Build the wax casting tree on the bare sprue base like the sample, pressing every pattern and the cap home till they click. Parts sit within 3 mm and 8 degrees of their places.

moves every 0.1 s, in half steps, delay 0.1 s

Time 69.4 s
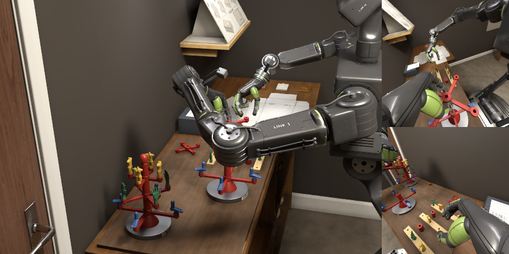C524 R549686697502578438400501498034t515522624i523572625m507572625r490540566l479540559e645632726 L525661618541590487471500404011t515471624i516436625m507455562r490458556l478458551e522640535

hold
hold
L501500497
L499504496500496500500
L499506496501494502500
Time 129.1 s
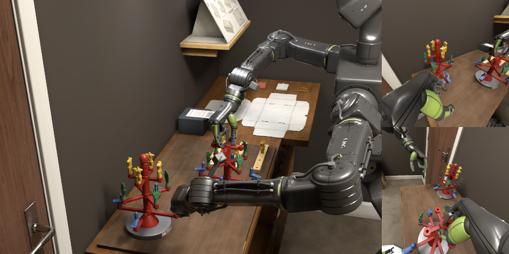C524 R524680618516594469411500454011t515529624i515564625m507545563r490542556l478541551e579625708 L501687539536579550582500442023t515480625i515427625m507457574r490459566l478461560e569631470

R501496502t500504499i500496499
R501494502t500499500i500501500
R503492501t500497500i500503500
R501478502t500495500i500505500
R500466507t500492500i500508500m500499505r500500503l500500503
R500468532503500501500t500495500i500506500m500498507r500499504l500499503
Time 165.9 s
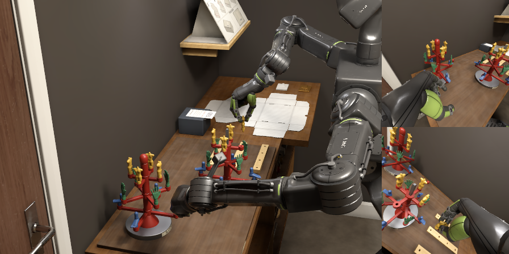C524 R540669644500600500402500521004t515537624i525554626m505556625r490543556l478542551e590613715 L501687540536579550582500442023t515480625i515427625m507457574r490459566l478461560e569632470

R489464381500510500500e397458386
R477474389499510498500e414472387
R480496419499506498500
R487514453498504501500
R496514483
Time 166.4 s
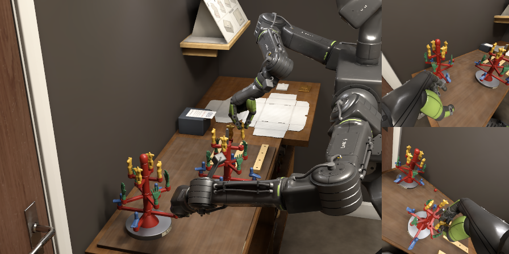C524 R536664616500600500404500529004t515537624i525554626m505556625r490543556l478542551e566604687 L500687539536579551582500442023t515480625i515427625m507457574r490459566l478461560e569631470

R502504499
hold
hold
hold
R502502499501508502500
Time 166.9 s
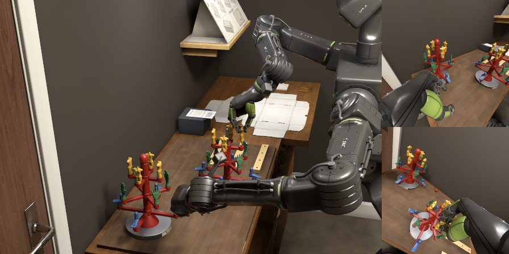C524 R535665615500600500404500529004t515537624i525554626m505556625r490543556l478542551e564606684 L501687540536579550582500442023t515480625i515427625m507457574r490459566l478461560e569631470

R501504497501516504500i496489495
R502504499499514503500
R503504501
R502506503
R502508503
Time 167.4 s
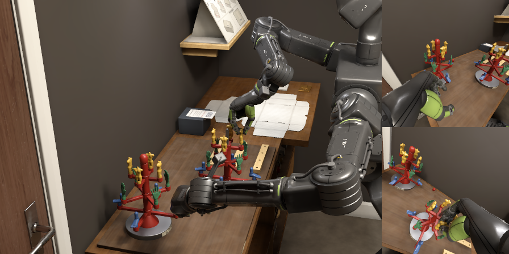C524 R535667615498600500407498537004t515537624i523555625m505556625r490543556l478542551e562606681 L501687539536579550582500442023t515480625i515427625m507457574r490459566l478461560e569631470

R504510502
R503510501
R503508501
R503508501
R503510501
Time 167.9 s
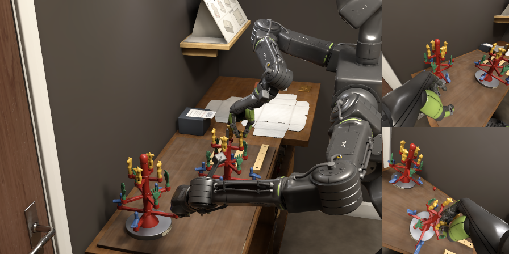C524 R535670615498600500407498537004t514537624i522554625m505556625r490543556l478542551e562608681 L501687539536579550582500442023t515480625i515427625m507457574r490459566l478461560e569631470

R503510501
R502514503
R502516503
R502520503
R502522503502500499500
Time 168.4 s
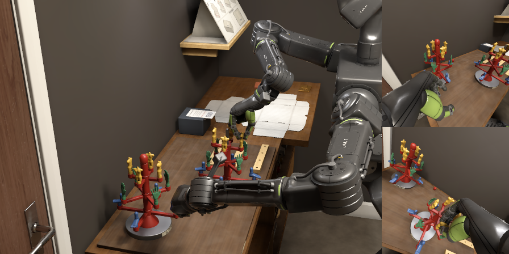C524 R535671615497600500407498537004t514535624i522553625m505555624r490543556l478542551e561609680 L501687539536579550582500442023t515480625i515427625m507457574r490459566l478461560e569632470

R502526503
R499500503500500500500
R501498502499500498500
R501504502
hold
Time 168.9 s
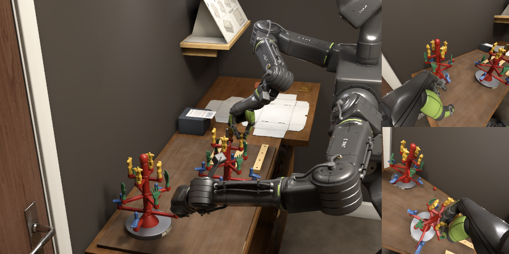C524 R535670614498600500407498537004t514535624i522553625m505555624r490543556l478542551e561609680 L501687539536579550582500442023t515480625i515427625m507457574r490459566l478461560e569632470

hold
hold
R502502503502500499500t502516495i499493498m500494498
R502500503t501505499i500498499m500498499
Rt500499500i500501500m500501500
R502500503t500497500i500504500m500503500
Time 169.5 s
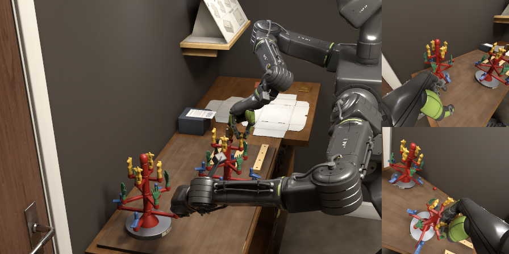C524 R535670615498600501407498537005t514534624i522553625m505555625r490543556l478542551e561609680 L501687539536579550582500442023t515480625i515427625m507457574r490459566l478461560e569632470

R504498502t500495500i500507500m500506500
R504496502t500494499i500509500m500508500r500499502l500500503
R503494501t501497500i501507501m501506501r500498506l501498505
R503490501t501500500r500499504l500499503
R503472501i501501500r500499506l501498504
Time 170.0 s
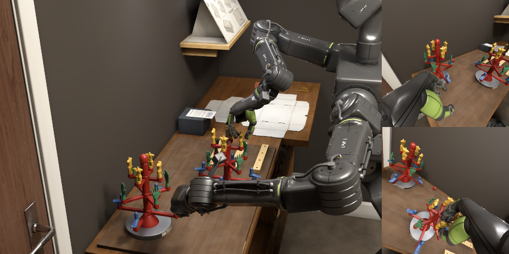C524 R535670615498600501407498537020t514528624i523563625m505563625r490542559l478541554e561609680 L501687539536579550582500442023t515480625i515427625m507457574r490459566l478461560e569631470

R503450508500498500500r500499505
R498438536497486499500r500498503l501499503
R493440571496472501500r500500502
R491476603494464502500r500500501l500500501
R490520619493460500500l500500501e611550632
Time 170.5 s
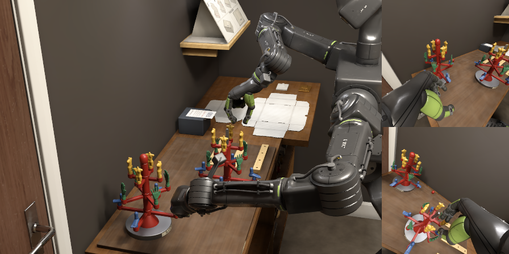C524 R534658622498600499404498527020t515529624i524564625m506564625r490540565l479539559e570604692 L501687539536579551582500442023t515480625i515427625m507457574r490459566l478461560e569631470

R488550620494458499500e621562616
R488562613494456499500
R488574606494456499500
R489582597494460499500
R490592587494462499500
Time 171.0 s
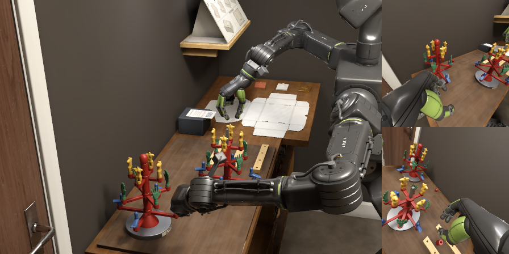C524 R530671653501600492401500487020t515529624i524564625m506564625r490540566l478539559e601621721 L501687540536579550582500442023t515480625i515427625m507457574r490459566l478461560e569632470

R492602576496462501500
R494610562496466501500e514536503
R496610544497472499500e492534496
R497592524500480500500e487530495
R502570511500488500500
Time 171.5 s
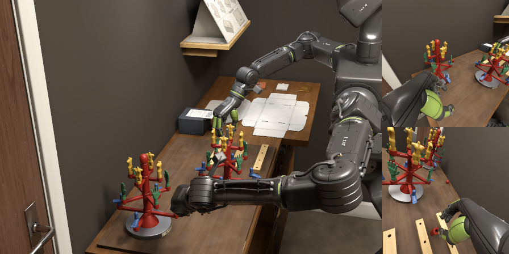C524 R528700672506599488410500456020t515529624i524564625m506564625r490540566l478539559e609632724 L501687540536579550582500442023t515480625i515427625m507457574r490459566l478461560e569631470

R504534502
hold
hold
hold
R500500500500502500500t500494500i500506500m500506500
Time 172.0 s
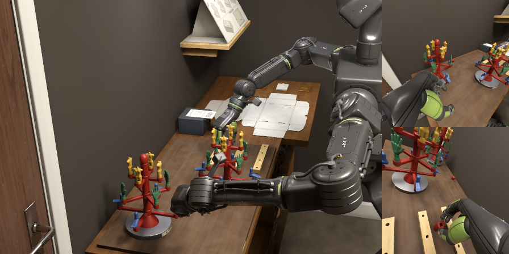C524 R528710673507599488412500452020t515529624i524564625m506564625r490540566l478539559e608636723 L501687540536579550582500442023t515480625i515427625m507457574r490459566l478461560e569632470

R499504498t500491500i500509500m500509500
R500516500500502500500
R503526501t500496500
R503526501
R502518499
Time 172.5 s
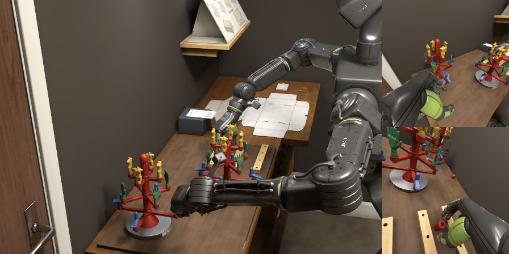C524 R527713673507599488412500453037t515521624i524573625m506573625r490540566l478539559e607638723 L501687539536579550582500442023t515480625i515427625m507457574r490459566l478461560e569632470

R502508499
R503502501
hold
hold
Rt500507500i500495500m500494500
Rt500512500i500489500m500488500
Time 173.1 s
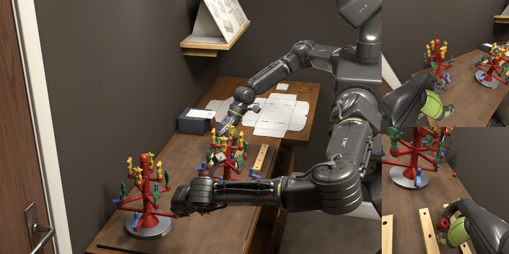C524 R527716673507599488412500453037t515521624i524573625m506573625r490540566l478539559e606639722 L501687540536579550582500442023t515480625i515427625m507457574r490459566l478461560e569632470

Rt500503500i500499500m500499500
Rt501509498i499496499m500496498r500500499l501500499
Rt500501500i500499500m500498500r500500501l501500500
Rt501507498i500494499m500493498r500500499l500500499
Rt501512497i499492499m500492498r500500497l500500498
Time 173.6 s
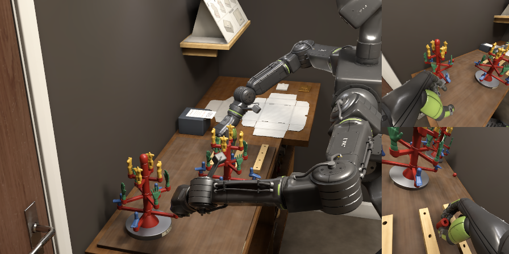C524 R527716673507599488412500453019t515531624i523565625m506565625r490540566l479539559e606639722 L501687539536579550582500442023t515480625i515427625m507457574r490459566l478461560e569632470

Rt501513496i499493498l501500497
Rr500500497l501501497
Rt501513496i499493498m499493498r500500497
Rt501513496l500500498
Rt501514496m500492497r500500497l500500498
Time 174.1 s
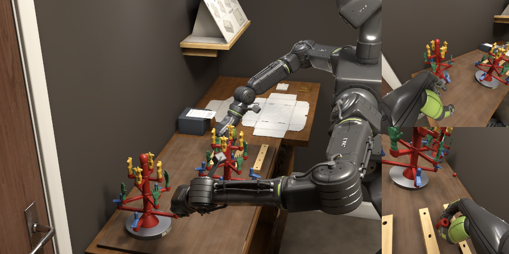C524 R527716673507599488412500453015t516533623i523563625m506562625r490540562l479540555e606639722 L501687540536579550582500442023t515480625i515427625m507457574r490459566l478461560e569632470

Rt501515495i499492498l500501498
Rr500501497l500501498
Rl500501498
Rt501516495m499492497r500501498
hold
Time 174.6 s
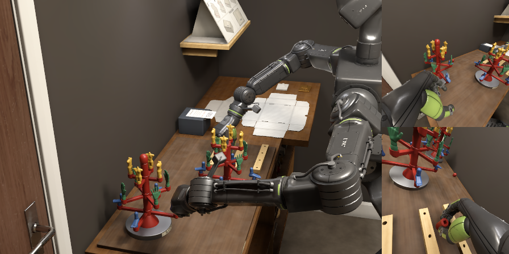C524 R527716673507599488412500453014t516533624i524562625m506562625r490541557l478541552e606639722 L501687540536579550582500442023t515480625i515427625m507457574r490459566l478461560e569632470

R503494501
R503470501500496500500i499491497r500501499l500501499
R501442497500490500500
R500412486500478500500
R499392474500462500500
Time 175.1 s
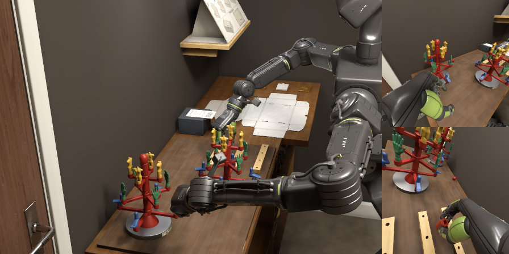C524 R527707672508599488415500448014t516533624i524562625m506561625r490542556l478542551e607637723 L501687540536579550582500442023t515480625i515427625m507457574r490459566l478461560e569632470

R498384458500450500500t500515495i498492498r499501500e471464493
R497388443500444500500e450462484
R496392430500438500500
R497400422501434497500
R498404416501432497500t501513496i499492497m500493497
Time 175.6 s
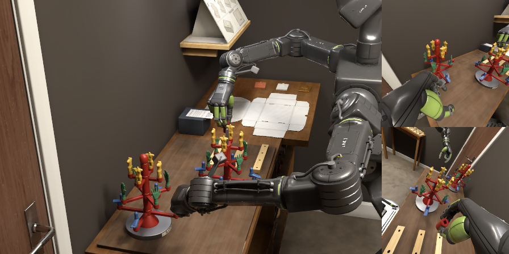C524 R526677657512599494452500412014t515533624i523562625m506561625r489543556l478542551e597628720 L501687540536579550582500442023t515480625i515427625m507457574r490459566l478461560e569632470

R497410412499432498500i499493497
R497416405500430500500t501512496e404464421
R497426400500430500500t501514496i499493498e405460405
R497442397500432500500t501515495i499492498
R498462399500436500500t501516495
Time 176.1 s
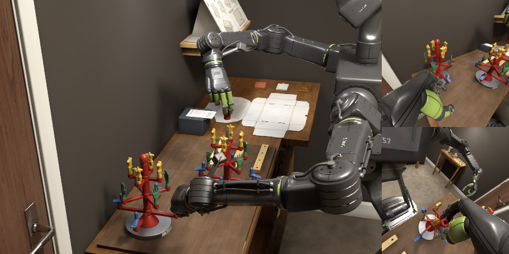C524 R525654631513599502517500401014t515533624i523562625m506561625r489543556l478542551e572619700 L501687539536579550582500442023t515480625i515427625m507457574r490459566l478461560e569631470

R501500431500454500500i499491498m500492497
R502530464500472500500i499491497
R504528492500488500500
R504508502t501514495i498492497m500493497
Rt501513496i498494498m500494498
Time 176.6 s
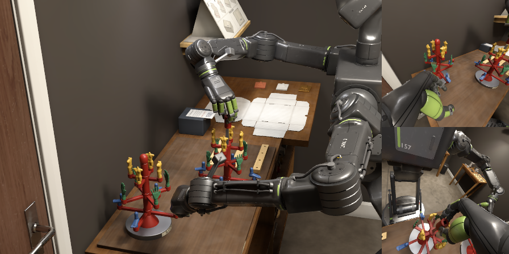C524 R525656618512599507547500412014t515533624i524562625m506561625r489543556l478542551e560620682 L501687540536579550582500442023t515480625i515427625m507457574r490459566l478461560e569631470

R503498501500500500500t501512496i499494498
Rt501513496i499493498
hold
R501500502494496502500
R498500501491490501500
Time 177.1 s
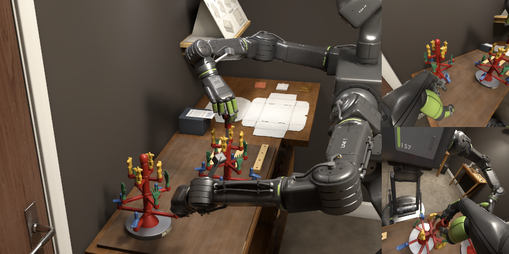C524 R524656618512599506547500412014t515532624i524562625m506561625r489543556l478542551e560620682 L501687539536579551582500442023t515480625i515427625m507457574r490459566l478461560e569631470

R499502503
R503504501497498499500
R503504501
R504504502
R504506502
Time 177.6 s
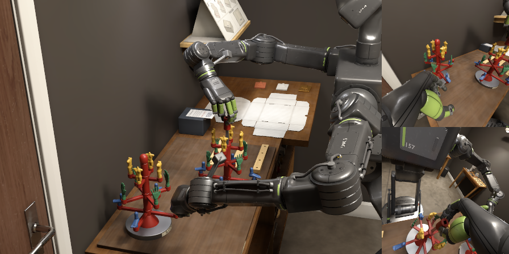C524 R524658618512599503551496414014t515532624i523562625m506561625r489543556l478542551e559622681 L501687539536579550582500442023t515480625i515427625m507457574r490459566l478461560e569631470

R504508502
R504498502
R502496503
hold
hold
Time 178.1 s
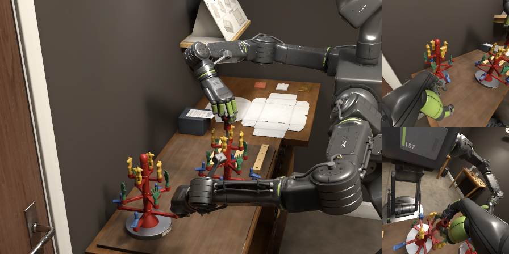C524 R524658618512599503551496414014t515533624i523562625m506562625r489543556l478542551e560622681 L501687539536579550582500442023t515480625i515427625m507457574r490459566l478461560e569631470

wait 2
R504498502
R505502504498500501500
R505506504497500502500
R504508502
R503506501
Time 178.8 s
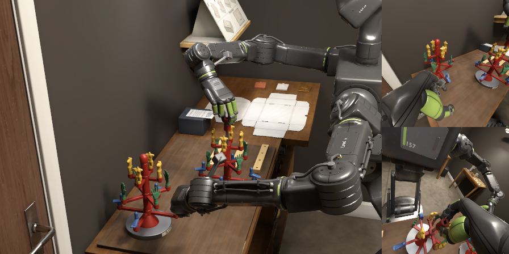C524 R524659618511599502551496414014t515533624i523562625m506562625r489543556l478542551e560623682 L501687539536579550582500442023t515480625i515427625m507457574r490459566l478461560e569631470

hold
R503500501
hold
hold
hold
hold
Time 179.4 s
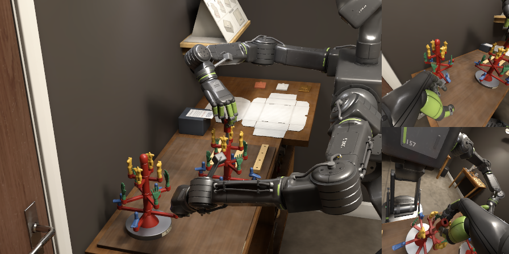C524 R524660618511599501551496414014t515533624i523562625m506562625r489543556l478542551e560624683 L501687539536579550582500442023t515480625i515427625m507457574r490459566l478461560e569631470

R506498501
hold
hold
R504520502
R504542502
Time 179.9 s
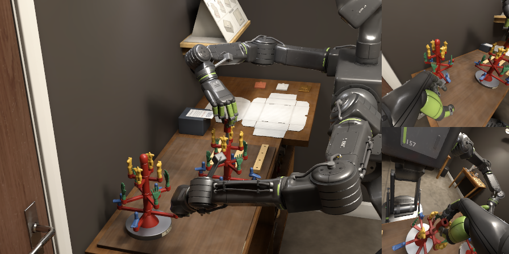C524 R524660618511599501551496414014t515533624i523562625m506561625r489543556l478542551e560624683 L501687539536579550582500442023t515480625i515427625m507457574r490459566l478461560e569631470

R504546502
R506538501
R504524499
R506512501
hold
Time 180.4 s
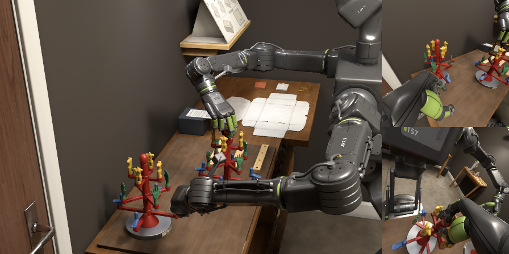C524 R524671618511599501551495414014t515532624i523562625m506561625r489543556l478542551e560630683 L501687539536579550582500442023t515480625i515427625m507457574r490459566l478461560e569631470

Rt501512496i499494498
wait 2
Rt500507499i500497500m500497499 L504494502t500503500i500497500
R504496502t500501500i500501500m500501500 L505490507
R504494502t500498500i500502500m500503500 L505488507500498500500
R504490502t500497500i500505500m500504500e498490497 L505488507
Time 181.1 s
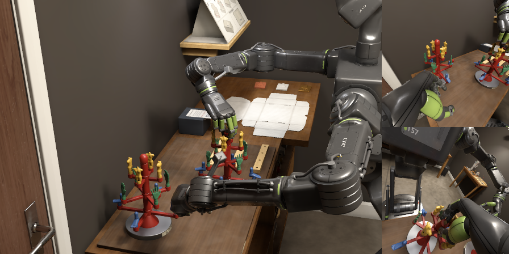C524 R524671618511599501551496414016t515530624i524562625m506561625r489543556l478542551e560630683 L501686540536579550582500442026t515481625i515424625m507457574r490459566l478461560e570631470

R503472501t500492500i500508500m500510500r500499502l500499501e498478497 L507482510498498501500
R503452505500504500500m500508500r500499504l501497503 L509478520498496501500
R510448529504522495500l500499504 L520482554497490502500
R518458558506542491500t501499500i500502500r500499506l501499503 L532492592495486503500
R523480579504554488500l501499505 L535498610495484503500
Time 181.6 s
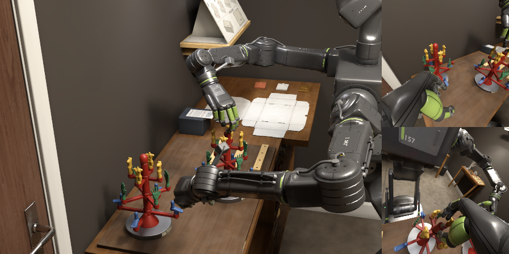C524 R525662620513599502544496411033t514522624i523570625m506571625r490542559l478540554e562625686 L503683546533580551584500446027t515482625i515424625m507457574r490459566l478461560e571630469

R525498589504558485500r500499505e565496584 L531502612495482503500
R527510588503558483500r500500502l500500504e572498579 L523506608495482503500
R526512584501558484500r500500502l500500502 L514510605495482503500
R526516584499560484500 L500514605495478503500
R527518588497564482500 L487516611495476503500
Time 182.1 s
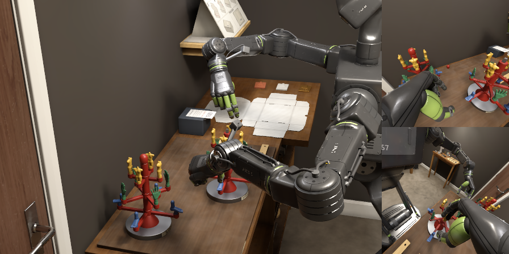C524 R532662643526596495491497400034t515522624i523571625m506572625r490541565l478539559e581624709 L510684576523583551592500460027t515482625i515424625m507457574r490459566l478461560e560640475

R529520592496564483500e600508557 L471518610492476503500e418578600
R530522593493564486500e605506549 L455522604492476503500e425566613
R529524592490564485500e607510538 L438524594492476503500e438554614
R530526589490564485500e605510529 L426528580492476503500e450540610
R533530589489566488500 L416530568492476503500e458526604
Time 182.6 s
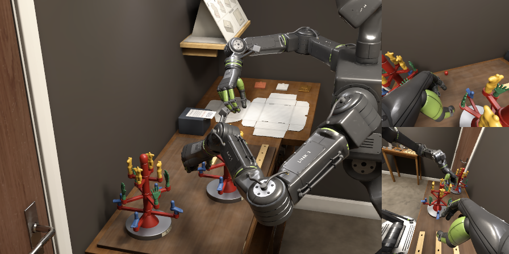C524 R539668667531590470434498425034t515522624i523571625m506572625r490541566l478539560e609627724 L499690605510587549598499481027t515482625i515424625m507457574r490459566l478461560e540660502

R534534588486564490500 L408532556494478502500
R534542588484564491500 L399534548494480502500
R532548585485562493500 L398536539494480502500
R527552567488554496500 L400544531494480502500
R518550541491540497500 L402552524494482502500e486492592
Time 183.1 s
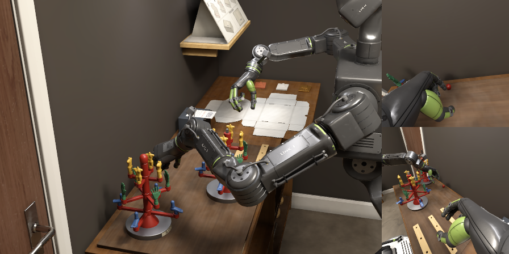C524 R547679692512582444402499478034t515522624i523571625m506572625r490541566l478539560e638629727 L473700622500590544600499501027t515482625i515424625m507457574r490459566l478461560e531664530

R511534519494524499500 L427554514496486501500
R503514505 L459550504498490501500
L484538494498494501500
R501496494500500500500 L494516492
R502496496
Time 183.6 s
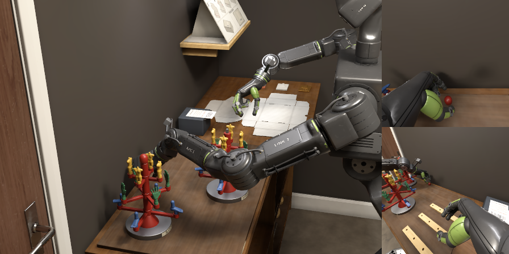C524 R549687698501579438400500498034t515522624i523571625m506572625r490541566l478539560e645630726 L456713627496591541599499512027t515482625i515424625m507457574r490459566l478461560e530664547

hold
hold
hold
hold
R500496493 L501500494
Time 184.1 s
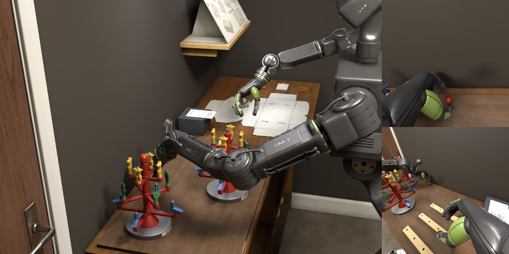C524 R549687698501579438400500499034t515522624i523571625m506572625r490541566l478539560e645630726 L456713626495591540599500512027t515482625i515424625m507457574r490459566l478461560e530664547

R499496491 L500500493
L499498496
hold
hold
L500516500t500495500i500503500
L500536500t500486500i500512500
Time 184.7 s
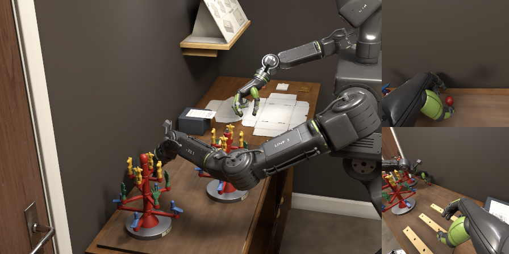C524 R549687697501579438400500498034t515522624i523571625m506572625r490541566l478539560e645630726 L456714626495591540599500512027t515482625i515424625m507457574r490459566l478461560e530664547

L502534499501500502500i500512500
L502520499t500492500i500512500
Lt500496500i500506500
Lt501493498i501507498
Lt502480493i503518493m500500498r500500497l501500498
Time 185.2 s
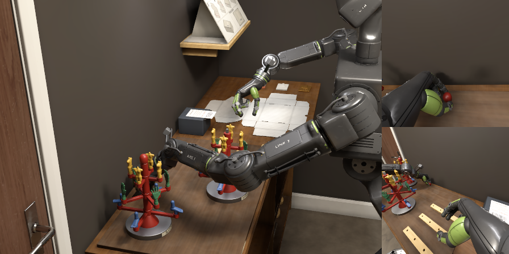C524 R549687697501579438400500498034t515522624i523571625m506572625r490541566l478539560e645630726 L455721626495591541599500512010t515471625i515436626m507457574r490459566l478461560e531667549

L502500499t503471488i505527488m500500497
Lt503471488i505527488m500500497r500500497l501500497
Lt503469486i505530486m500500497r500500497
Lm500500497l501500497
Lm500500497r500500497
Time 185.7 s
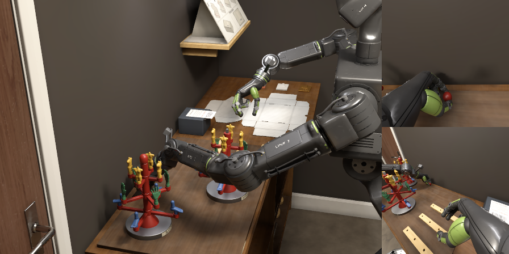C524 R549687697501579438400500499034t515522624i523571625m506572625r490541566l478539560e645630726 L456721626495591541599500512007t515468624i517436625m507457570r490460562l479461556e531667549

Lt504470486i504531485m500500497l500500498
Lm500500497r500499497l500500498
L501484497
L502460496500504500500t505469487m500500497r500499497l500499498
L509430496500512500500
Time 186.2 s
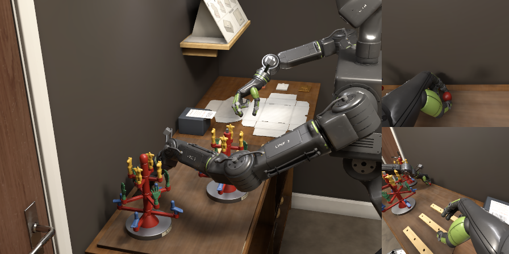C524 R549687697501579438400500498034t515522624i523571625m506572625r490541566l478539560e645630726 L456720626495591541599500512007t514468624i517437625m507457566r490459558l479461553e531667549

L523404494502524499500e480464453
L539388493502536499500t506469487i504530486m500499499r499499499l500499499e478454440
L554392490499544498500
L568398489499548498500
L575402489500552500500
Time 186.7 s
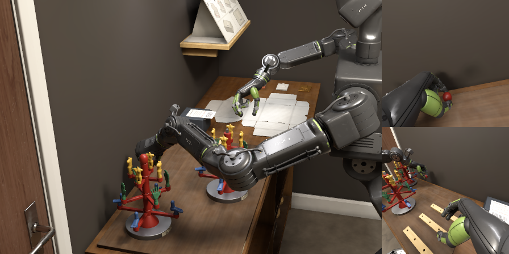C524 R549687697501579438400500498034t515522624i523571625m506572625r490541566l478539560e645630726 L464695625505591541599500487007t515469624i515437625m507456563r490458556l478459551e527658536

L581408490500554500500
L588414490501556497500
L594418488501558497500
L596424487502558499500
L601430488502558499500e495470486
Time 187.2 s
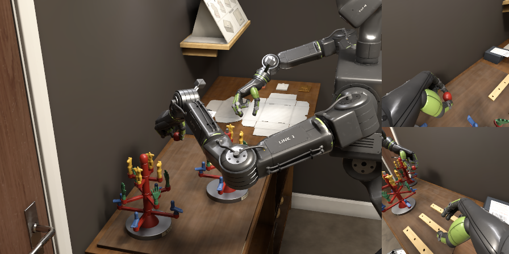C524 R549687697501579438400500499034t515522624i523571625m506572625r490541566l478539560e645630726 L487671622524591533580500440008t516469624i515437625m507456563r490458556l478459551e526649524

L607436489499560498500
L609448488499558498500
L611464489501556497500
L592490490501546497500
L556522493501532497500
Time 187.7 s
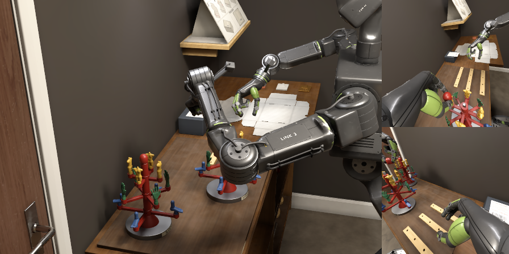C524 R549687697501579438400500498034t515522624i523571625m506572625r490541566l478539560e645630726 L517656619537592515538500407008t516469624i515437625m507456563r490458556l478459551e525644521

L527530496501518497500
L509516496500508500500
L502502499500502500500
hold
hold
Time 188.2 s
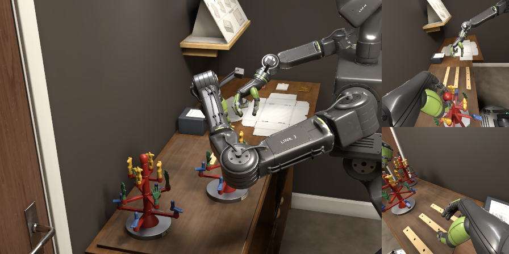C524 R549687697501579438400500498034t515522624i523571625m506572625r490541566l478539560e645630726 L524660618540591509522500403008t516469624i515437625m507456563r490458556l478459551e526648522

L502498496
hold
L502502496506500501500
L501506497508500502500
L501508497t503469487i506530486m500499500r500499499l500499500
L502508496
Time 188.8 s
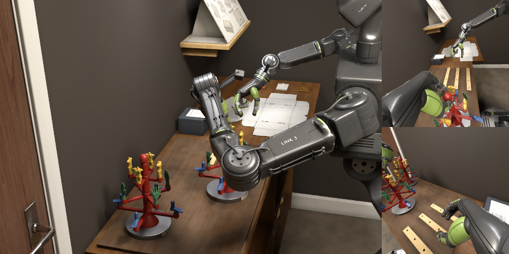C524 R549687697501579438400500499034t515522624i523571625m506572625r490541566l478539560e645630726 L524661618539591512522503403008t516469624i515437625m507456563r490458556l478459551e527649520

L503510498
L502510499
L502510499
L502510496
L502508496501500502500
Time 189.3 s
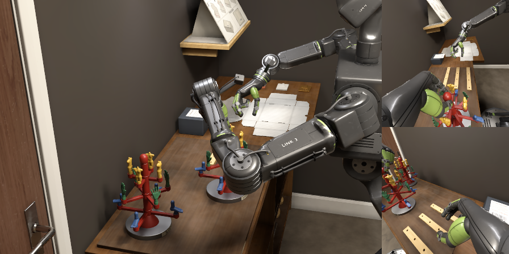C524 R549687697501579438400500499034t515522624i523571625m506572625r490541566l478539560e645630726 L524664618539591512522504403008t516469624i515437625m507455563r490457556l478458551e528651520

L501508497
L501510497
L501514497
L501518497t501469487
L502520496
